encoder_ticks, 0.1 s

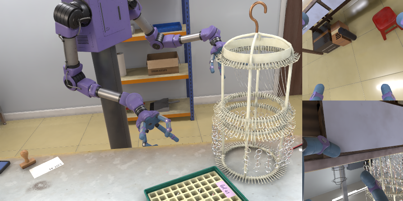R joints -22 -7 104 -46 -38 31, 531 -339 755, 78 -44 -45, 61 35 71, 57, tips 0 -42 166, 146 0 157, 0 35 164, -146 0 158. L joints 10 33 92 91 -77 62, 668 327 898, 54 -55 -64, -72 -70 -1, 195, tips 0 110 179, 110 0 179, 0 -110 179, -110 0 179. Camera 1049 -1260 1458, -47 78 -42, 88 47 -11
1801,1973,3234,1521,1616,2400,57,0,-42,166,146,0,157,0,35,164,-146,0,158,2163,2424,3091,3088,1168,2754,195,0,110,179,110,0,179,0,-110,179,-110,0,179

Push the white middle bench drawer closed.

1784,1975,3311,1621,1592,2294,51,0,-36,164,146,0,157,0,34,164,-146,0,158,2164,2424,3091,3088,1167,2755,195,0,110,179,110,0,179,0,-110,179,-110,0,179
